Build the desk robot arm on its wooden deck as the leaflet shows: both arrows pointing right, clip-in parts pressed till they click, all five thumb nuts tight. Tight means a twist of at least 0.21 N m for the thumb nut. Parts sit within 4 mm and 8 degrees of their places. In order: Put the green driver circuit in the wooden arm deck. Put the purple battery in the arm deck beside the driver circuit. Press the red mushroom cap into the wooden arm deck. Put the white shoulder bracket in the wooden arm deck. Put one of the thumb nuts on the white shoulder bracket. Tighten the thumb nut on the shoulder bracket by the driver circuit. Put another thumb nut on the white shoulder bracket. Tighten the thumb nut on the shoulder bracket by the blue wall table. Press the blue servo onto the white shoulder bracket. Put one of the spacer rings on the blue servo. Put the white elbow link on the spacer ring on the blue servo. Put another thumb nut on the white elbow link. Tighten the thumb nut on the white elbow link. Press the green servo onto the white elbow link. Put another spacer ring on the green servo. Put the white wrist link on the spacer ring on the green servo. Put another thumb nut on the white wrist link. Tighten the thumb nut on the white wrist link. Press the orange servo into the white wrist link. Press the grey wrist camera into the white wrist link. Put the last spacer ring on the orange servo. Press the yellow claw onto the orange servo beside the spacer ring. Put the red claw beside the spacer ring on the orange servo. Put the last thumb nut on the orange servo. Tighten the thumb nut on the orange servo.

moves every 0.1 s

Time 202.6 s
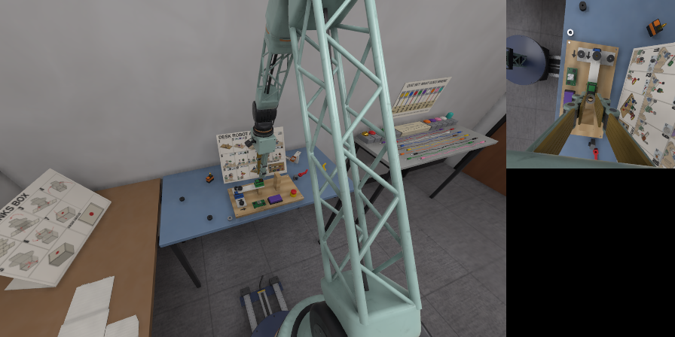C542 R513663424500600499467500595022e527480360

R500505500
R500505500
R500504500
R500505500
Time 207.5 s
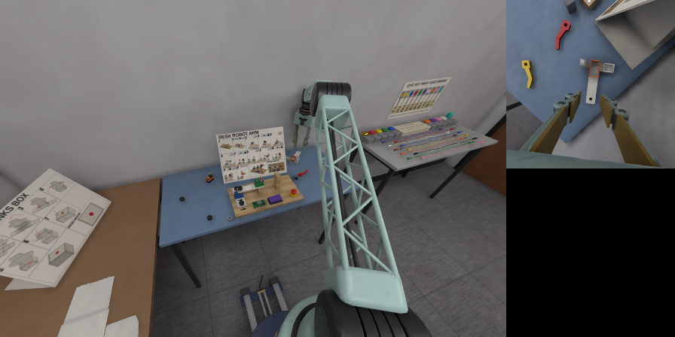C542 R586685520499600497417501555051e571564411

R499521502
R499508500
R499504501
hold
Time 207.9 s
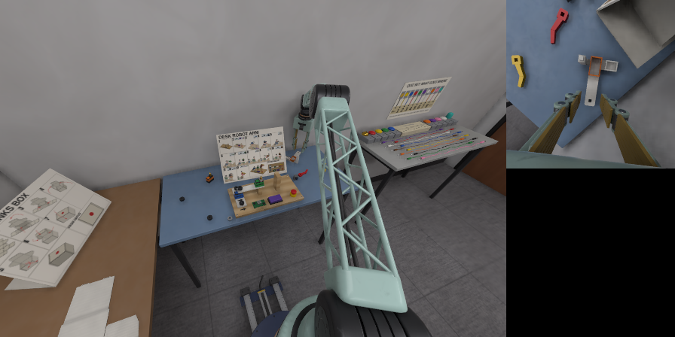C542 R585691521500600500416500554051e571564412

hold
R500500500
hold
hold
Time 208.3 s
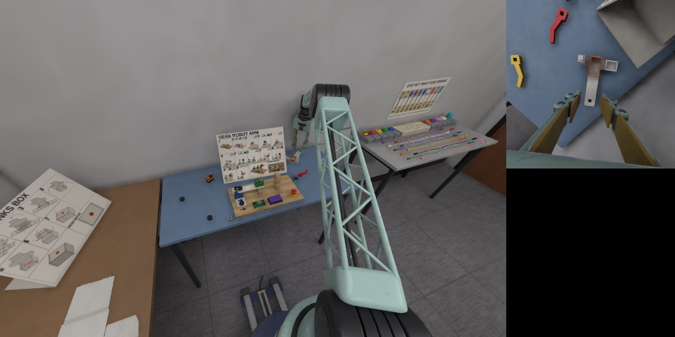C542 R585691521500600500416500554051e571564412

R500503500
R500507500
R500514500
R500518500500501500500
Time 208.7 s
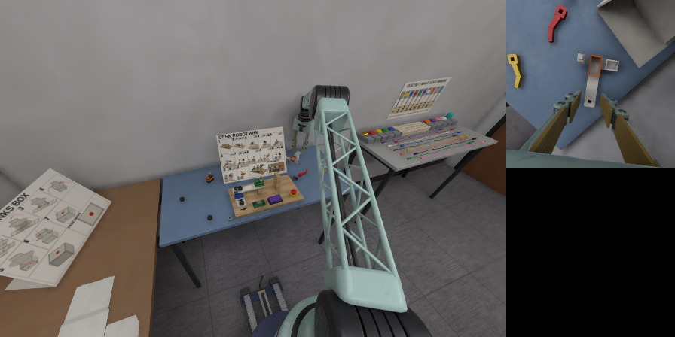C542 R585694521500600500416500554051e571566412

R500517500
R500512501500500500500
R500505501
R500503500
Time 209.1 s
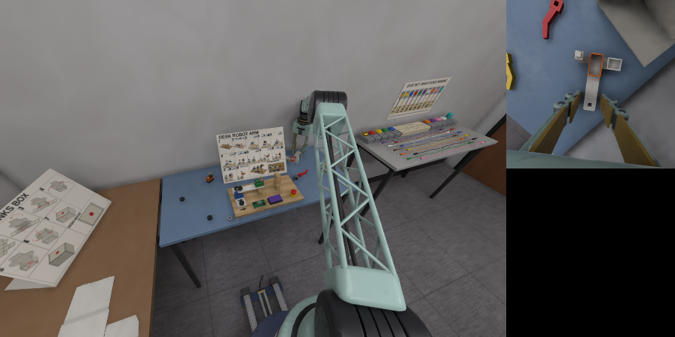C542 R585700521500600500416500554051e571570413

R500500499500500500460
R500500500500500500460
R500500500500500500460
R500500500500500500460
